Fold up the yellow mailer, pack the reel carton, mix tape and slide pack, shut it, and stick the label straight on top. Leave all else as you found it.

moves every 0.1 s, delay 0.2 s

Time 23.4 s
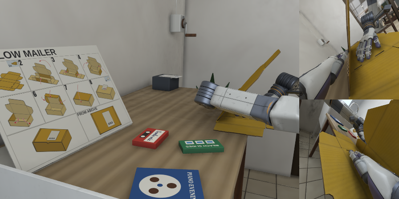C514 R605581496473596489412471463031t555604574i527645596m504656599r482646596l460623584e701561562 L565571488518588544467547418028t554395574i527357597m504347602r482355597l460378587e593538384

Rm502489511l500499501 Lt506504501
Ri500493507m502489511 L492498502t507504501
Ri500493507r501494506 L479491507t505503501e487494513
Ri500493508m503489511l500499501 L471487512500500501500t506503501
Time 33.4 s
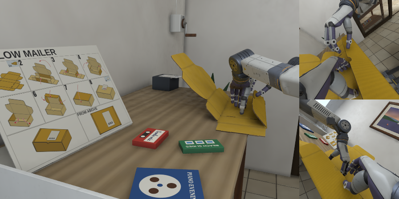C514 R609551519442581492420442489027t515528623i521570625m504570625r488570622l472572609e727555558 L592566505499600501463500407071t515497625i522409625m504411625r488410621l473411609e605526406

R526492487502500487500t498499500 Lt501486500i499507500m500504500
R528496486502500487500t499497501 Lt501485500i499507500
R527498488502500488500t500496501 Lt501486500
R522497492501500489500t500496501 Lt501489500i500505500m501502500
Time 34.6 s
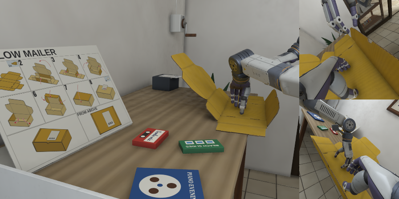C514 R625542516476597498404476489031t515524624i521570625m504570625r488570622l472572609e713548564 L592566505499600501463501407068t515495624i521412626m504412625r488410621l473411609e605526406

hold
R497502501 Li500499500
R496502502
R497502502
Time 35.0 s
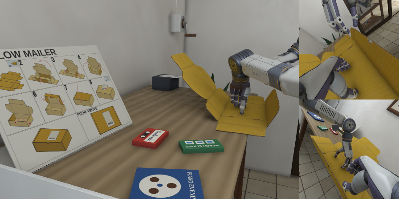C514 R625542516476597498404475489031t515524624i521570625m504570625r488570622l472572609e713548564 L592566505500600501463501407068t515495624i521412626m504412625r488410621l473410609e605526406

hold
hold
hold
R488502523496503496500
R478502545493505493500
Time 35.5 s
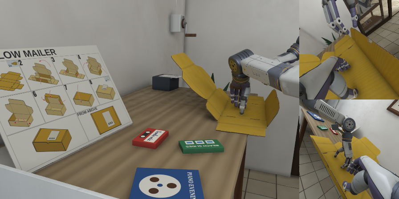C514 R625542517476597498404475489031t515524624i521570625m504570625r488570622l472572609e713548564 L592566505500600501463501407068t515495624i521412626m504412625r488410621l473410609e605526406

R471502561490506492500
R471502561490506492500
R472502559490506491500
R472501559491506492500
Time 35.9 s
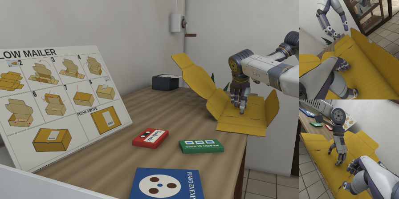C514 R618543533483598489402483497031t515524624i521570625m504570625r488570622l472572609e713543569 L592566505500600501463501407068t515495624i521412626m504412625r488410621l473410609e605526406

R472502560491506492500
R472502560491506492500
R471503559490506491500
R470504557490506491500
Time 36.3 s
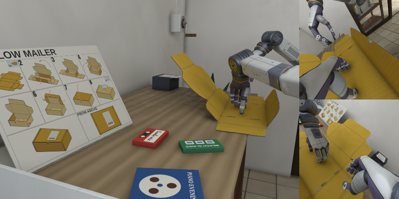C514 R607543559494597476400496507031t515524624i521570625m504570625r488570622l472572609e706536573 L592566505499600501463501407068t515495624i521412626m504412625r488410621l473410609e605526406

R468512544491505492500
R467520525492504493500
R467529505492502494500
R468532491493501495500
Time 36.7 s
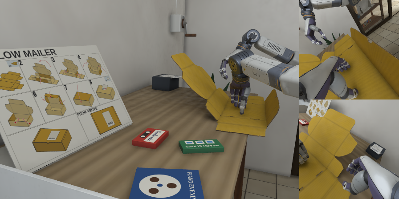C514 R596546576503593462401508513031t515524624i521570625m504570625r488570622l472572609e692529572 L592566505500600501463501407068t515495624i521412626m504412625r488410621l473410609e605526406

R474532479496501497500
R483527472
R502512473
R518497478501501501500
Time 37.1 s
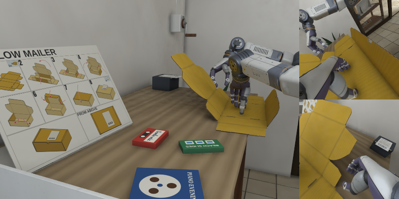C514 R587556571507589456402514513031t515524624i521570625m504570625r488570622l472572609e683529565 L592566505500600501463501407068t515495624i521412626m504412625r488410621l473410609e605526406

R529490482502501503500
R531491481503501504500
R527493480505502505500
R521494479506503507500i501498500
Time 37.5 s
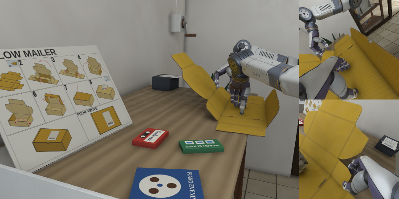C514 R595555560503591459402510515032t515524624i521572626m504570625r488570622l472572609e694537567 L592566505500600501463501407068t515495624i521412626m504412625r488410621l473410609e605526406

R513495476508503508500
R506496474509503510500
R497498471511504511500
R491501469513505513500
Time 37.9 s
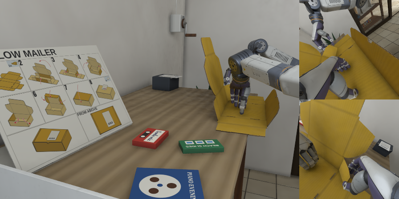C514 R602552552491595469402497520031t515524624i521570626m504570625r488570622l472572609e704542567 L592566505500600501463501407068t515495624i521412626m504412625r488410621l473410609e605526406

R483507468515505515500
R478513470515505517500
R474520474514505518500
R475524479513504518500
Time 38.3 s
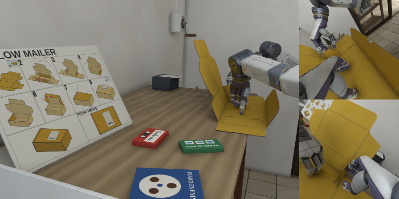C514 R597553542473595487406477524031t515524624i521569625m504570625r488570622l472572609e705550560 L592566505500600501463501407068t515495624i521412626m504412625r488410621l473410609e605526406

R483520488508502512500
R493509497503500504500
R501491512495499493500i500501499e493485517
R506477523489497484500e484471531
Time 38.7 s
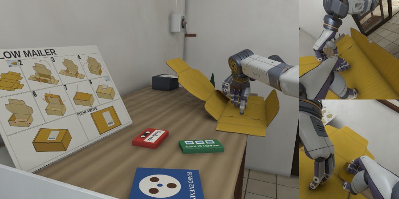C514 R589559535455589502414456523031t515524624i521569625m504570625r488570622l472572609e706556551 L592566504500600501463501407068t515495624i521412626m504412625r488410621l473410609e605526406

R509471536485495479500i499501500
R511476542482493478500
R509482548482493480500
R511487548484493484500
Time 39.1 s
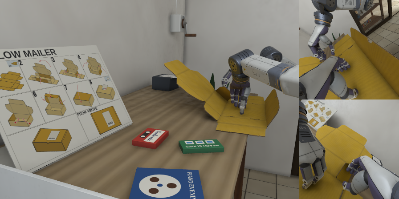C514 R593552544473595486406477524031t515524624i521570625m504570625r488570622l472572609e701544564 L592566505500600501463501407068t515495624i521412626m504412625r488410621l473410609e605526406

R527498532495491493500
R545509515505489501500
R558516505512487506500 L500512498
R559517502513487508500
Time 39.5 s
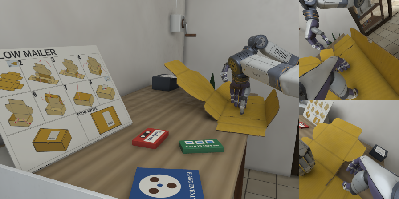C514 R602548558492595471401496515032t515524624i521570625m504570625r488570622l472572609e708538572 L592566505500600501462501407068t515495624i521412626m504412625r488410621l473410609e605526406

R559516494512487509500
R558513484512487512500
R555510475510487514500
R549508469509489514500
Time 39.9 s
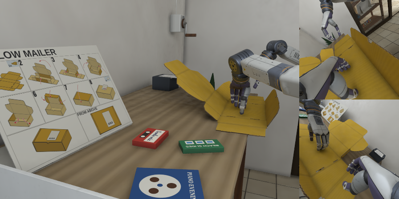C514 R625554557484598486401483496032t515524624i521570625m504570625r488570622l472572609e738537575 L592566505500600501463501407068t515495624i521412626m504412625r488410621l473410609e605526406

R526506464506496509500
R498503462503504504500
R482501468500508500500
R480499479499506499500
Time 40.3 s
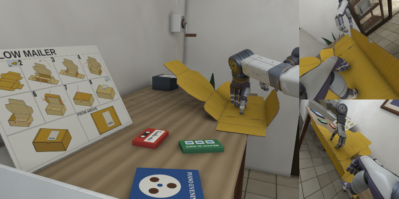C514 R640556545469595495406469484032t515524624i521570625m504570625r488570622l472572609e753539570 L592566505499600501463501407068t514495624i520412626m504412625r488410621l473410609e605526406

R476495495499499499500
R467491507500490500500
R464492510500480500500
R468497505500473500500
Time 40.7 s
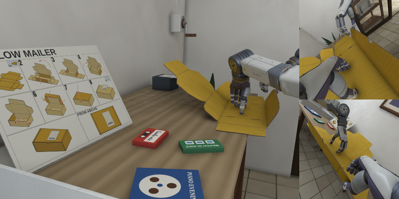C514 R632554538469595496406469487032t515523624i521570625m504570625r488570622l472572609e740544568 L592566505499600501463501407068t514495624i520412626m504412625r488410621l473410609e605526406

R474500497499469500500
R476500491500468500500t499502500
R479499482500468500500
R482499474501469499500
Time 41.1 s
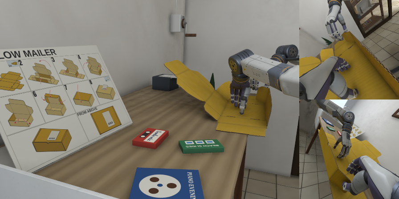C514 R620552538474595484419470450033t515522624i521570625m504570625r488570622l472572609e726539575 L592566505499600501463501407068t514495624i521412626m504412625r488410621l473410609e605526406

R488500469501472498500t499503500
R494502468502476498500
R501505468503481498500
R505508468503485498500t501503499
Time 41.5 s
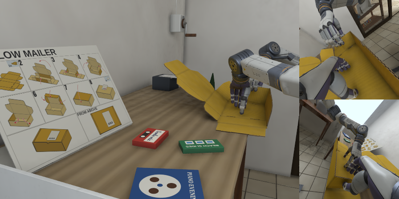C514 R615552527483596478443472422033t514523625i521570625m504570625r488570622l472572609e709538572 L592566505500600501463501407068t514495624i521412626m504412625r488410621l473410609e605526406

R507510472503489497500
R507509479503493498500
R505506488502496499500
R501503497t501501500
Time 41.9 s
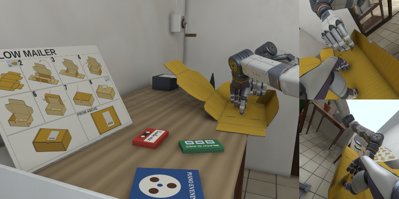C514 R617554516489597479456477413031t514524624i521570625m504570625r488570622l472572609e704539569 L592566505500600501463501407068t514495624i521412626m504412625r488410621l473410609e605526406

R497493511498504500500t502500500
R495483525496510502500
R499479538495519503500
R504481544495526503500
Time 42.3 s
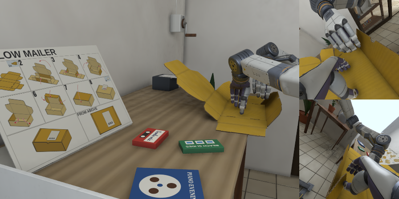C514 R618552518488597479453476415031t515525624i521570625m504570625r488570622l472572609e706539571 L592566505500600501463501407068t515495624i521412626m504412625r488410621l473410609e605526406

R510485547496530502500t500499500
R512488545497529502500e548492513
R509493530499520501500t499499500e533495507
R504498514
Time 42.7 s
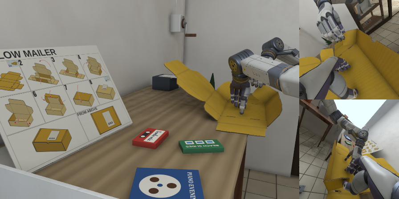C514 R621546533478595480430470435031t516524624i521570625m504570625r488570622l472572609e723536576 L592566505500600501463501407068t514495624i521412626m504412625r488410621l473410609e605526406

R499501503500502500500
hold
hold
L499501501500500500500
